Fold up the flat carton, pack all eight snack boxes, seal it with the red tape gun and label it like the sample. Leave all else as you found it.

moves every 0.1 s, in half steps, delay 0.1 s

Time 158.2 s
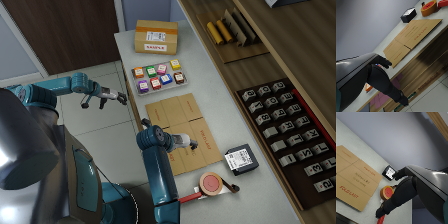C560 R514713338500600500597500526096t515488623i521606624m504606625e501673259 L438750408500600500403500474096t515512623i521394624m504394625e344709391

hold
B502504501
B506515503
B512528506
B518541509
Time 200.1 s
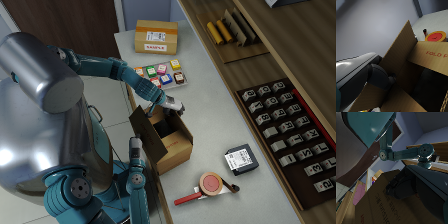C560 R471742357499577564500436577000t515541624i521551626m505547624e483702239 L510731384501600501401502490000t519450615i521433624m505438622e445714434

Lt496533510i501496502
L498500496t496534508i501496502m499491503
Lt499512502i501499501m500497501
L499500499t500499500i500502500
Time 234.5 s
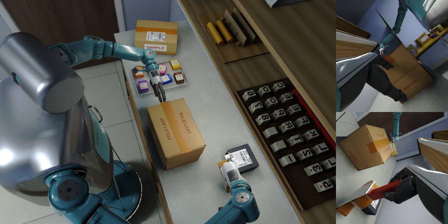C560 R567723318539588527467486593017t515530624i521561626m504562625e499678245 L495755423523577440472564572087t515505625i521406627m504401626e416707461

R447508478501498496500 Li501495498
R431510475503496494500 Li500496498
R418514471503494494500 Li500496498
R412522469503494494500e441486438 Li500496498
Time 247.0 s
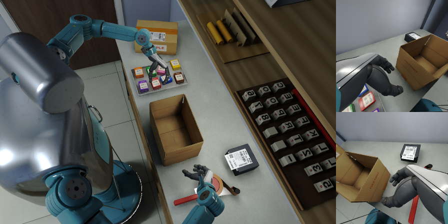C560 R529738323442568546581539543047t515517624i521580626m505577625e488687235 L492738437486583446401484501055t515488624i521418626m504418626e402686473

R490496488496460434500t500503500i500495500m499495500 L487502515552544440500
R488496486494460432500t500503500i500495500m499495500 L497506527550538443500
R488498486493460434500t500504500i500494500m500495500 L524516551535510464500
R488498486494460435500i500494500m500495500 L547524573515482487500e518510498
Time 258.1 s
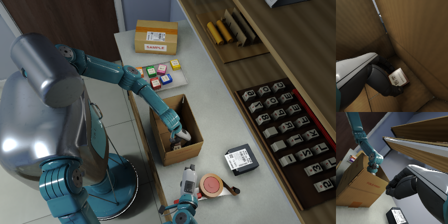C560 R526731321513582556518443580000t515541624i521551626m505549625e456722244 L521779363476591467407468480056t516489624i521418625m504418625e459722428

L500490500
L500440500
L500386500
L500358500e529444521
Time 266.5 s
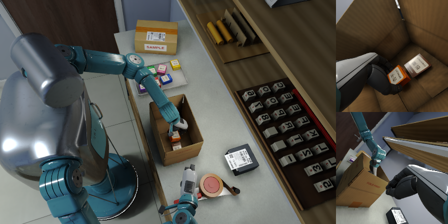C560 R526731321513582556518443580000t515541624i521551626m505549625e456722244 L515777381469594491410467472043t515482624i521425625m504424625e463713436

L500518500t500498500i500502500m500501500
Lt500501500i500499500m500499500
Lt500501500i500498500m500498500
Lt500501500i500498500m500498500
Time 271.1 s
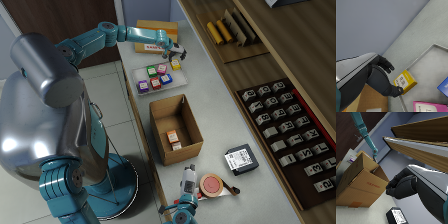C560 R526731321513582556518443580000t515541624i521551626m505549625e456722244 L520772504497600508405500469057t515489624i521418625m504417625e432702478

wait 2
L497518497498500493500
L494536497497500489500
L493540499498500490500
L496532499t500497500i500503500m500503500
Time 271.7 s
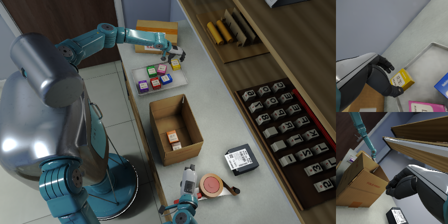C560 R525731321513582556518443580000t515541624i521551626m505549625e456722244 L520778504502600507405504469057t515489624i521418625m504417625e430705478

L499522499i500502500m500501500
L499512499t500493500i500504500m500502500
L500506500t500499500i500501500
Lt500496500i500503500m500502500
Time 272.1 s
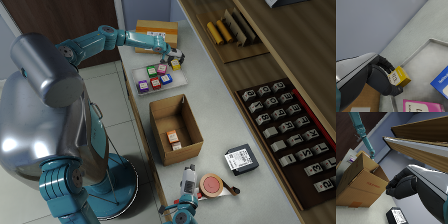C560 R525731321513582556518443580000t515541624i521551626m505549625e456722244 L519781503503600507405505469049t515485625i521421625m504419625e430707477

L500500500t500493499i500506499m500504499
Lt500493499i500505499
Lt501491498i500506499m500504499
L500502500t501492499
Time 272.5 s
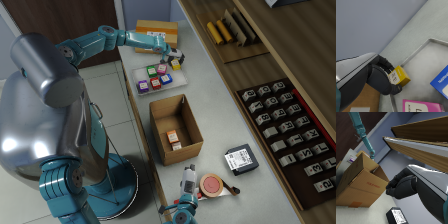C560 R526731321513582556518443580000t515541624i521551626m505549625e456722244 L520781503503600507405505469045t515482624i521423625m504422625e430707477

Lt501491499i500507500m500504500
hold
Lt501491499i499508500m500504500
Lt501490499
hold
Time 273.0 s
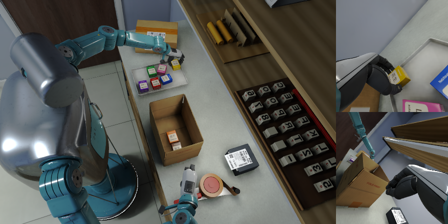C560 R525731320513582556518443580000t515541624i521551626m505549625e456722244 L520781503503600507405505469043t515482624i521424626m504423625e430707477

hold
L498446496
L497394486499500501500
L491380457499500504500
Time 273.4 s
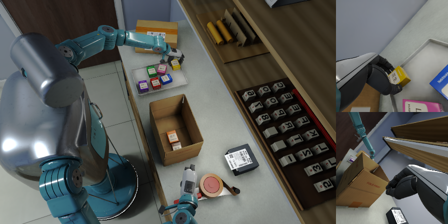C560 R526731321513582556518443580000t515541624i521551626m505549625e456722244 L519774503503600507405505469043t515482624i521424626m504424625e427702481

L483404417498500509500
L479424392498500511500e482466516
L478436382496498513500e498474509
L475442379495498514500e509480502
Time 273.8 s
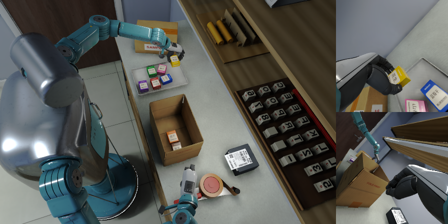C560 R526731321513582556518443580000t515541624i521551626m505549625e456722244 L516755485497600506405499469043t515482624i521424626m504424625e422695484

L475444377495500514500
L477442376496500513500
L477442376496500513500
L477442376496500513500
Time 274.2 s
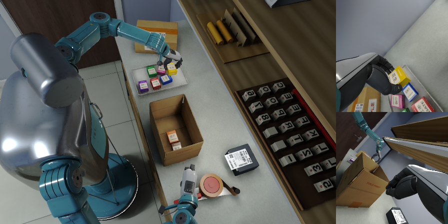C560 R525731321513582556518443580000t515541624i521551626m505549625e456722244 L510743460488599503406490468043t515482624i521424626m504424625e428693483

L476442375495500514500
L477444374495500514500e571486464
L483448373496500516500e581482452
L496458371498500514500e592486435
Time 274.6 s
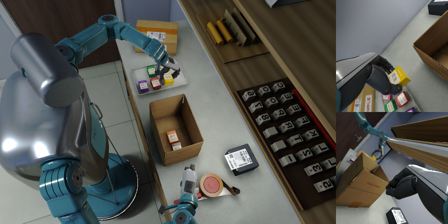C560 R526731321513582556518443580000t515541624i521551626m505549625e456722244 L505731434479598501407480469043t515482624i521424626m504424625e442691475

L510474368496500513500e594480421
L524498370496500513500e588480412
L531524380498500511500e575494409
L527568414
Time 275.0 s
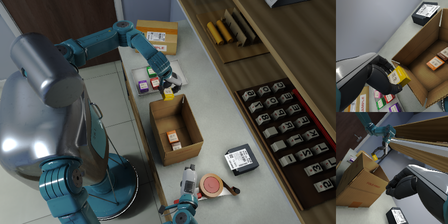C560 R526731320513582555518443580000t515541624i521551626m505549625e456722244 L507728407469595499410471469043t515482624i521424626m504424625e461688457

L516606453499500501500t500490498
L506630484
L501634496
L500626500
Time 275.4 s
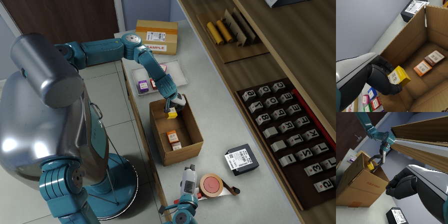C560 R525731321513582555518443580000t515541624i521551626m505549625e456722244 L510750397467594499410468469043t515482624i521424626m504424625e462700451

L499612501
L500590503
L499570501
L499550501
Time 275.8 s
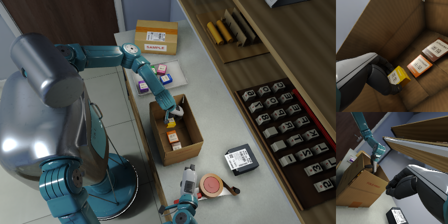C560 R526731321513582556518443580000t515541624i521551626m505549625e456722244 L510772398467595499410469469043t515482624i521424626m504424625e459710448

L499536501500500500500t500493499i500505499m500502499
L500518500t500498500i500502500m500501500
Lt500501500i500499500m500499500
Lt500501500i500498500
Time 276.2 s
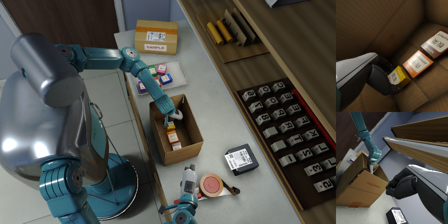C560 R526731321513582556518443580000t515541624i521551626m505549625e456722244 L510778398467595499410469469045t515483624i521424626m504423625e458712447

Lt500501500i500498500m500498500
Lt500502500i500498500m500497500
Lt500505500i500494500m500495500
Li500495500m500496500
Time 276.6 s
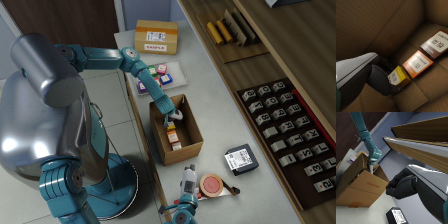C560 R525731320513582556518443580000t515541624i521551626m505549625e456722244 L510778397467595499410469469049t515485624i521422626m504421625e458712448

hold
hold
L501490501
L501438501
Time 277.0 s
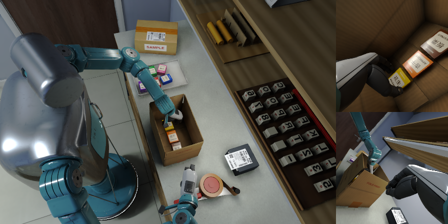C560 R526731321513582556518443580000t515541624i521551626m505549625e456722244 L510778398467595499410469469057t514489624i521417626m504418625e458712448

L500382500
L500354500e519432520
L499352501e521426516
L495354514499502501500
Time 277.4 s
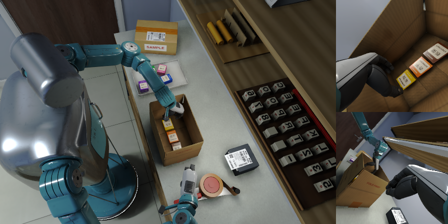C560 R525731321513582556518443580000t515541624i521551626m505549625e456722244 L510754398468595498410469469057t514489624i521417626m504417625e461699452

L488366537496506499500
L475410580494510495500
L466462620491514492500
L465504642488518489500
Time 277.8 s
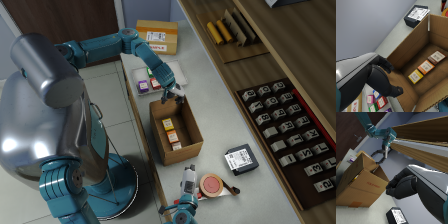C560 R526731320513582556518443580000t515541624i521551626m505549625e456722244 L507731409471596497408471475057t514489624i521417626m504417625e452692466

L473528646485520487500e365502604
L483544644485522487500
L488552641485522487500
L491554641485522487500
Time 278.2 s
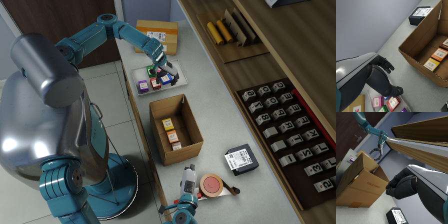C560 R525731320513582556518443580000t515541624i521551626m505549625e456722244 L502737439479597490403478492057t514489624i521417626m504417625e425692484

L491556641487522485500
L492556642485522484500
L494558640485522484500
L494556638487520485500
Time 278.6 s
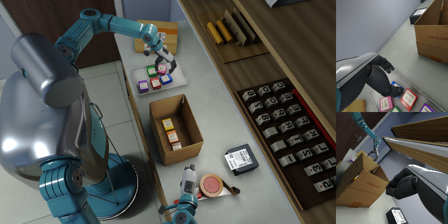C560 R525731320513582556518443580000t515541624i521551626m505549625e456722244 L500749468487597482401489509057t514489624i521417626m504417625e411693488

L493556626488520486500
L494564595491516489500
L497574560495510493500
L498572528
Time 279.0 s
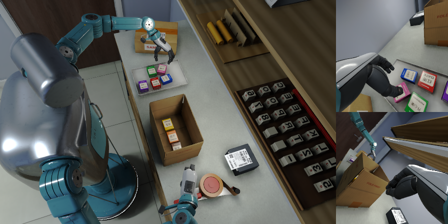C560 R525731321513582556518443580000t515541624i521551626m505549625e456722244 L499762491493596474402499522057t514489624i521417626m504417625e417701484

L500558508501502499500
L499534501e511510494
L500512500
hold
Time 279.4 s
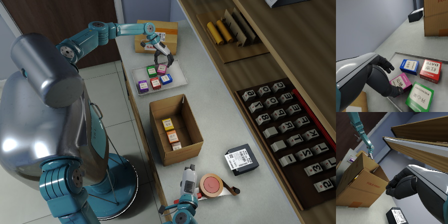C560 R526731321513582556518443580000t515541624i521551626m505549625e456722244 L499772494494596474403500523057t514489624i521417626m504417625e420704482

hold
L500520497
L500538497500498500500
L500542497
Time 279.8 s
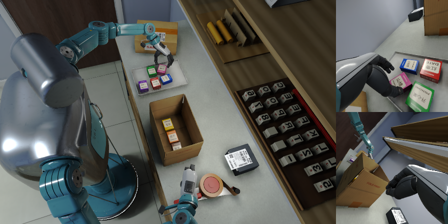C560 R525731320513582556518443580000t515541624i521551626m505549625e456722244 L499775493494597475403500523057t514489624i521417626m504417625e421706481

L500534500t501496500i500502500m500503500
L500524500t501494500i500504500m500505500
L500514500m500505500
L499508501t500495501i500505500m500505500
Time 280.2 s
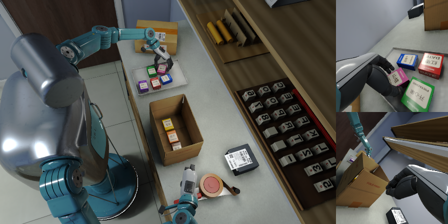C560 R526731320513582556518443580000t515541624i521551626m505549625e456722244 L499781493494597475403500522051t515486624i521420626m504421625e424709479

Lt500496500i500505500m500505500
Lt500501500i500506500m500501500
Lt500499500i500501500
Lt500494499i500503499m500501499
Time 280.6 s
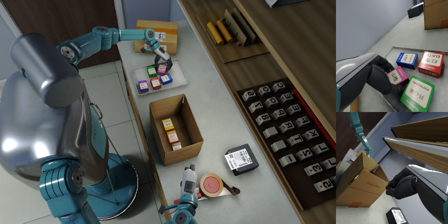C560 R526731320513582556518443580000t515541624i521551626m505549625e456722244 L499782493494597475403500522046t515485625i521424626m504424626e424709479

Lt501489499i500504499m500503499
Lt501488498i500506499m500504499
hold
L500492500i500507499m500505499
L501444496
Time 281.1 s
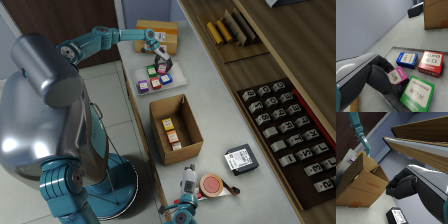C560 R526731321513582556518443580000t515541624i521551626m505549625e456722244 L499781493494597475403500522043t516482624i521424625m504424625e423709479

L501394487500498500500t500490499
L502382453499492504500
L502400415498488509500e450436531
L506418389499484510500
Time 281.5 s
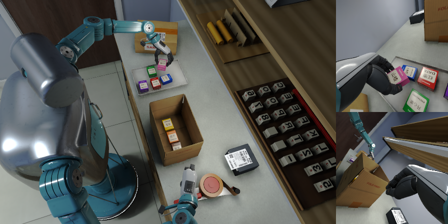C560 R525731321513582556518443580000t515541624i521551626m505549625e456722244 L500760484492596475402497518043t515482624i521424625m504424625e413697486

L506428378499482510500
L506432375498482511500
L506432375498482511500
L507432377498482511500
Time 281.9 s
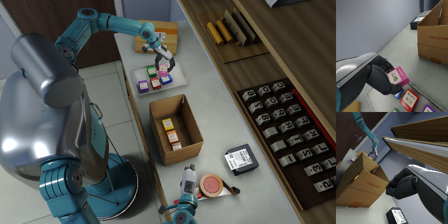C560 R525731321513582556518443580000t515541624i521551626m505549625e456722244 L500745459488596474401489505043t515482624i521424625m504424625e412691488

L507432377498480511500
L508432375498480511500
L510436374498482511500e582496475
L517448372498484509500e595496465
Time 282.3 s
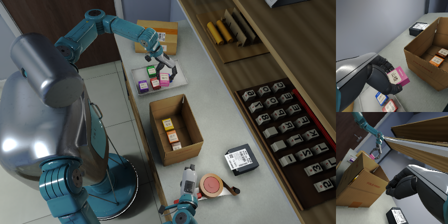C560 R525731321513582556518443580000t515541624i521551626m505549625e456722244 L502731432485595471402481492043t515482624i521424625m504424625e425691485

L524464370498488509500e605500450
L532480367499490507500e610506433
L538492367499492504500e608506420
L542498365497494503500e602504409
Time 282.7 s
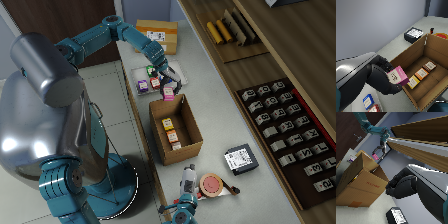C560 R526731321513582555518443580000t515541624i521551626m505549625e456722244 L508726405482594469404477484043t515482624i521424625m504424625e447691471

L541500366499494504500
L543500366500494503500
L541506369499496501500
L536536384499496501500
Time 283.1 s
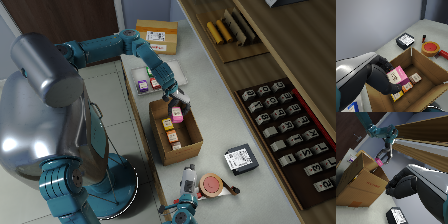C560 R526731320513582555518443580000t515541624i521551626m505549625e456722244 L517727377481593468405474480043t515482624i521424625m504424625e466691449

L528572407499496501500
L517608445e506546449
L508628480e489556479
L500630500e481560494
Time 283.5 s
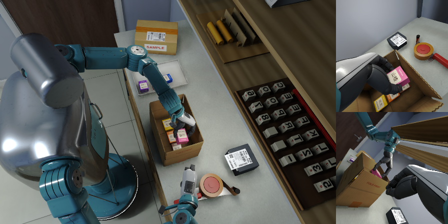C560 R526731320513582556518443580000t515541624i521551626m505549625e456722244 L521746363480593468406473479043t515482624i521424625m504424625e468700436

L497620503e481558494
L499598501
L499574501
L500552503
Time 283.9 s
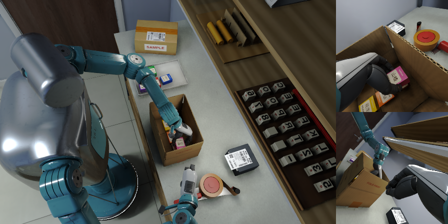C560 R526731320513582556518443580000t515541624i521551626m505549625e456722244 L521767363480593468406473479043t515482624i521424625m504424625e465710434

L500536503t500492499i500505500m501503500
L500520500t500497500i500502500m500501500
Lt500501500i500499500m500499500
Lt500501500i500499500
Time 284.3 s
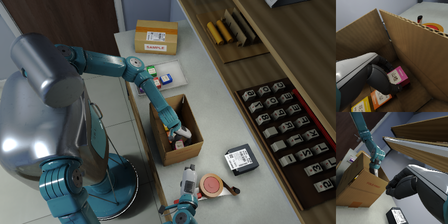C560 R526731320513582556518443580000t515541624i521551626m505549625e456722244 L521772363481593468406473479045t515483625i521424626m504423626e464712433

Lt500502500i500498500m500498500
Lt500502500i500498500m500497500
Lt500506500i500495500m500495500
Lt500505500
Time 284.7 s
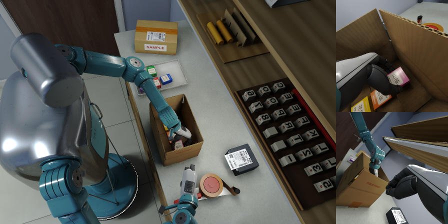C560 R526731320513582556518443580000t515541624i521551626m505549625e456722244 L521772363481593467406473479051t515486625i521421626m504420625e464712433

Lt500503500
hold
L500490500
L500440500
L500384500e521444519
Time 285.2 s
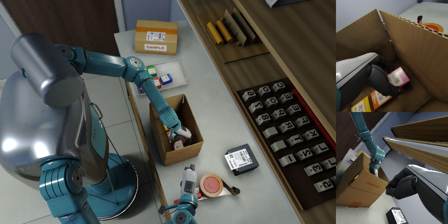C560 R526731320513582556518443580000t515541624i521551626m505549625e456722244 L521770364481593468406473479057t515489625i521418626m504418625e465711434

L500354500e526428516
L497354506501500501500e522428515
L489370533e509434535
L479394568503500500500e490448561
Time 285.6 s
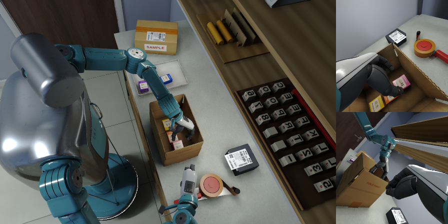C560 R526731320513582556518443580000t515541624i521551626m505549625e456722244 L521741365481593468406473479057t515489625i521418626m504418625e468696439

L468436606503498497500e465474592
L459476628e441494609
L455498641501500499500e422500615
L454502642504500498500e410496610
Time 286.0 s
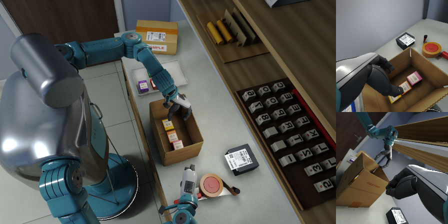C560 R526731321513582556518443580000t515541624i521551626m505549625e456722244 L514730387483594469406476477057t515489625i521418626m504418625e457693461

L454504642e401494599
L454508639504498498500e392492588
L457518639504498496500e385494576
L457532636505498494500e384490562
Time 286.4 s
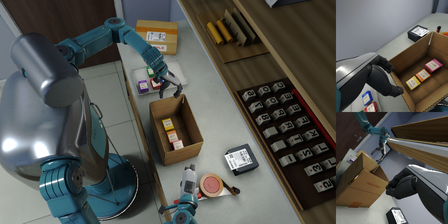C560 R526731320513582556518443580000t515541624i521551626m505549625e456722244 L504731417486595471405479476057t515489625i521418626m504418625e435691480

L459544634508498491500
L461552629511498491500
L461556629511496491500
L461556629508496491500
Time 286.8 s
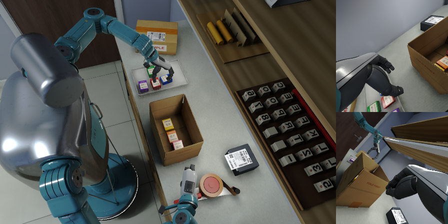C560 R525731320513582556518443580000t515541624i521551626m505549625e456722244 L496740445492597477405486474057t515489625i521418626m504418625e410689488

L462556631508496491500
L461556629509496490500
L462556625509496490500
L464556616508498491500
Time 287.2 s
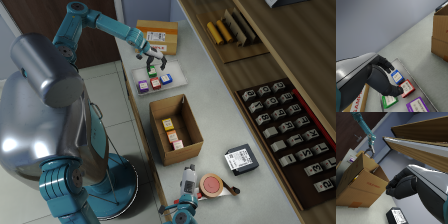C560 R526731320513582556518443580000t515541624i521551626m505549625e456722244 L488752473500598483405494470057t515489625i521418626m504418625e395684490

L474564588507498493500
L484572553
L494570522
L499556507
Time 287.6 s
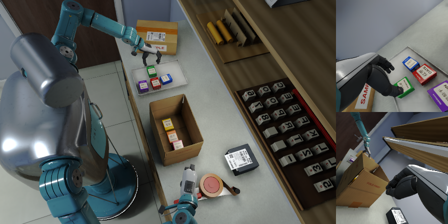C560 R525731321513582556518443580000t515541624i521551626m505549625e456722244 L483766489504599486405499469057t515489625i521418626m504418625e394686490

L500532500
hold
hold
L500500500
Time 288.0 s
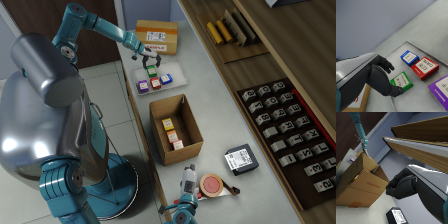C560 R525731320513582556518443580000t515541624i521551626m505549625e456722244 L483772489504599486405499469057t515489625i521418626m504418625e395687489

L500504500
L500520500
L500536500
L501540499
